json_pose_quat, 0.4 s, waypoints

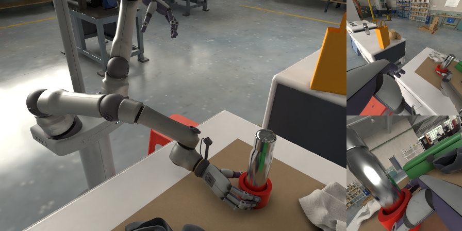R 861 -29 46, 75 57 -33, 63 -78 8, 101, tips 18 -12 136, 28 106 138, 6 104 138, -16 100 134. L 341 166 411, 30 -48 -82, -63 -75 20, 106, tips 17 12 136, 28 -115 137, 5 -116 138, -18 -116 134. Camera 1034 -663 738, -50 66 -56, 80 60 0
{"right": {"position": [0.861, -0.029, 0.046], "rotation": [0.160, -0.761, -0.294, -0.555], "gripper": 0.101, "thumb": [0.018, -0.012, 0.136], "index": [0.028, 0.106, 0.138], "middle": [0.006, 0.104, 0.138], "ring": [-0.016, 0.100, 0.134]}, "left": {"position": [0.341, 0.166, 0.411], "rotation": [0.189, 0.906, -0.302, 0.230], "gripper": 0.106, "thumb": [0.017, 0.012, 0.136], "index": [0.028, -0.115, 0.137], "middle": [0.005, -0.116, 0.138], "ring": [-0.018, -0.116, 0.134]}}

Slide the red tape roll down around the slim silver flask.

{"right": {"position": [0.852, -0.035, 0.053], "gripper": 0.106, "thumb": [0.016, -0.025, 0.129], "index": [0.029, 0.122, 0.133], "middle": [0.005, 0.123, 0.134], "ring": [-0.018, 0.119, 0.131]}}
